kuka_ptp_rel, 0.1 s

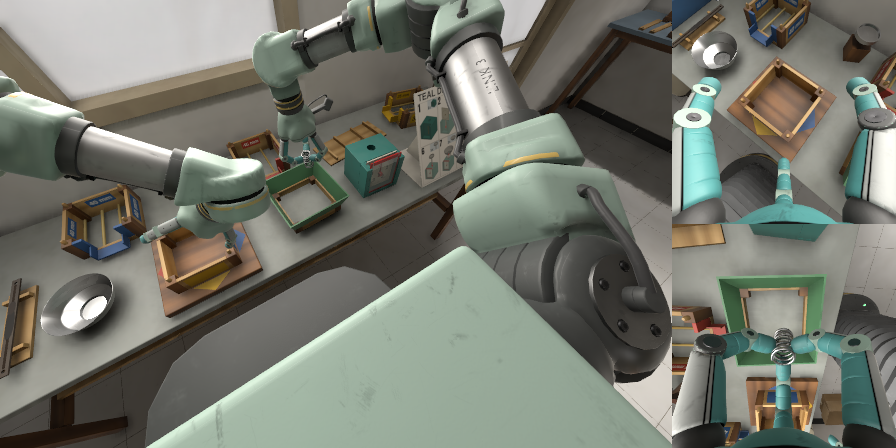R joints 110 29 -124 87 132 -89 -76, 550 -227 200, -3 -14 -99, -89 45 -4, 20, tips 0 -19 132, 15 9 132, -16 8 132. L joints 111 1 -118 120 -146 120 54, 465 69 233, 56 43 -70, 81 -47 36, 142, tips 0 82 146, 71 -41 147, -71 -41 146. Torso joints 391. Base. Camera 87 -38 633, 47 -28 -84, -51 -86 0

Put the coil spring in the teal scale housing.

R: PTP_REL {A1 -0.13, A2 2.25, A3 0.37, A4 -0.31, A5 -1.62, A6 -0.94, A7 -1.12}
R: GRIP(5.4)
